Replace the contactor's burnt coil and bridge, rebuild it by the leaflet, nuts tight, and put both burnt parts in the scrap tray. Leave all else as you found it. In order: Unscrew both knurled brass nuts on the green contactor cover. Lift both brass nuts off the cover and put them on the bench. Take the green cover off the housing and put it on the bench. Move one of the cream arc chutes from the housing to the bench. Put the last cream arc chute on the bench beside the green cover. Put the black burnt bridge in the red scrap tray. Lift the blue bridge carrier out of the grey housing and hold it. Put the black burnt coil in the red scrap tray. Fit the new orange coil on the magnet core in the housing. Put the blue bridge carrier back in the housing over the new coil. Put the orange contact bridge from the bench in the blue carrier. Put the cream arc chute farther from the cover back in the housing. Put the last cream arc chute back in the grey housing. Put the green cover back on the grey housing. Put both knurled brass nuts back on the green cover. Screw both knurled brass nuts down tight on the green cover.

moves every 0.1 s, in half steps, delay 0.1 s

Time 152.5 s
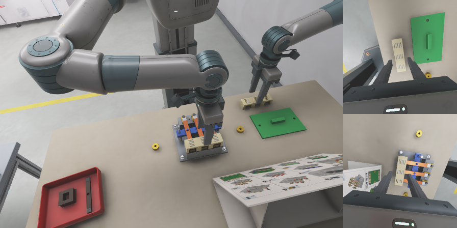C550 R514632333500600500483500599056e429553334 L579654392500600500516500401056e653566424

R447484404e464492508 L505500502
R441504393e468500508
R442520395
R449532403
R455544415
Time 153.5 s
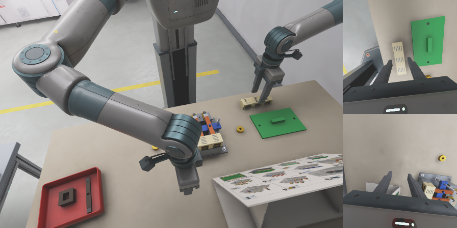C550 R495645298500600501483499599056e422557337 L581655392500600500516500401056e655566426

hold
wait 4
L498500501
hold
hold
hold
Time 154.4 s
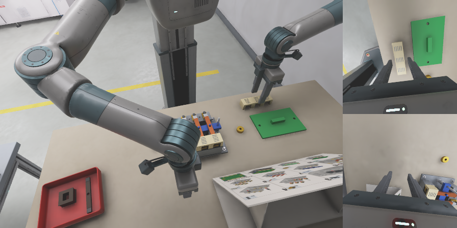C550 R495646297500600500483500599056e422559337 L580655392500600500516500401056e655566426

L499514503
L499528503
L499532503
L501526502
L501514502
L499506503
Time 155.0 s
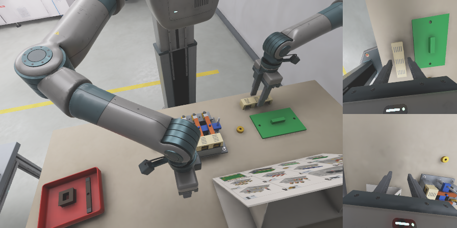C550 R495646297500600500483500599056e422559337 L581660392500600500516500401056e654569427

hold
L499498503500500500470
hold
hold
hold
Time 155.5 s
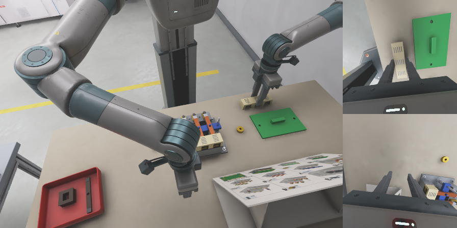C550 R495646297500600500483500599056e422559337 L581661392500600500516500401037e654569427

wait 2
L498484501
L496466500
L478440493
L457418487
L437404479e466454432
L430400478e461448426
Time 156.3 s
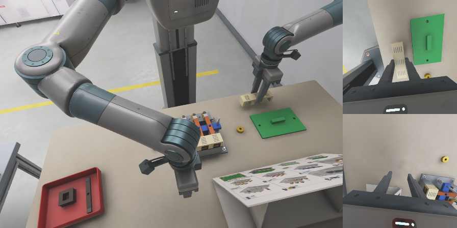C550 R495646297500600500483500599056e422558337 L577652391500600500516500401037e653566423

R498500501 L427400478e453446423
L426402476e449446425
L423416475e439454424
L415432472e432464423
L402454468e419478419
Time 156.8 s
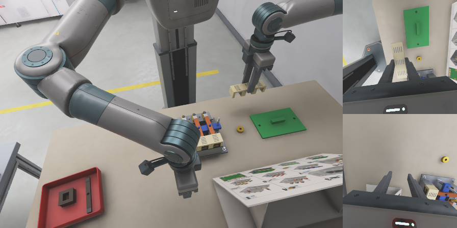C550 R495646297500600500483500599056e422559337 L561631385500600500516500401037e642554407

L390470463e403486415
L385482459
L384486460498500501500
L385486461
L383488462
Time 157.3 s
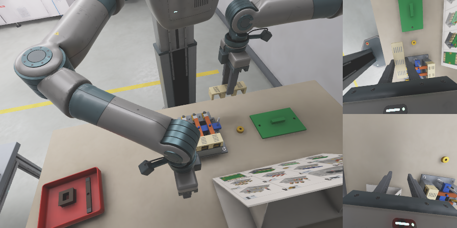C550 R495646297500600500483500599056e422559337 L538624376501600501516501401037e621551388

L383494462
L388504464
L409520469
L434534478
L465548489
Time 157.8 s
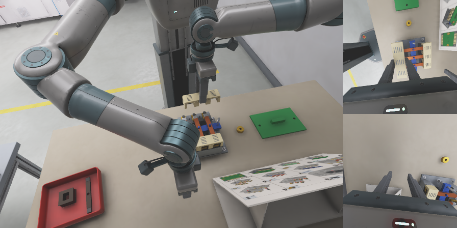C550 R495646297500600500483500599056e422558337 L513625368500600501516501401037e596552377

L487554498
L498552501
L502544504
L502532504
L501522502
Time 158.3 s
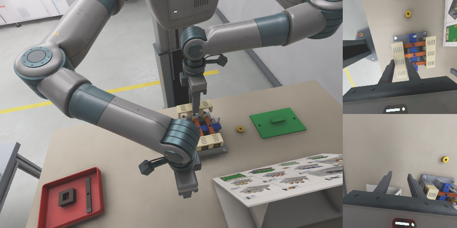C550 R495646297500600500483500599056e422558337 L508636366500600500516500401037e592560376

hold
hold
L502498504
L502498504
hold
hold
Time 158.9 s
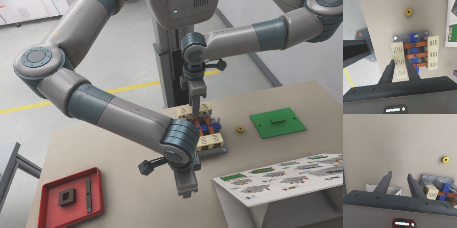C550 R495646297500600500483500599056e422558337 L508639366500600500516500401037e592562377

hold
hold
L502496504
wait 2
L502500504
L502504504
L502508504
L502510504
L502510504
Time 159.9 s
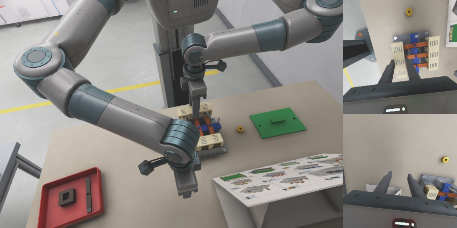C550 R495646297500600500483500599056e422558337 L508640366500600500516500401037e592562377

L502510504
L501512502
L501512502
L501512502
L502510504
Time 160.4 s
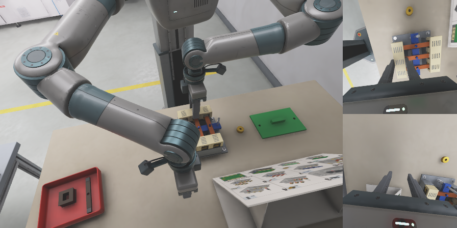C550 R495646297500600500483500599056e422558337 L508643366500600500516500401037e592564377

L502510504
L502510504
L501508502
hold
hold
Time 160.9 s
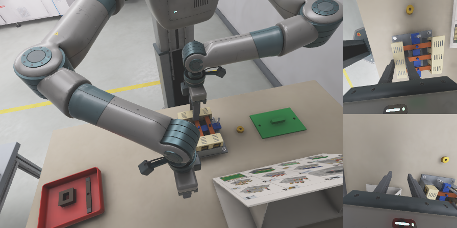C550 R495646297500600500483500599056e422558337 L509646366500600500516500401037e592566378

L502500504500500500519
hold
hold
hold
L499494503
L499480503
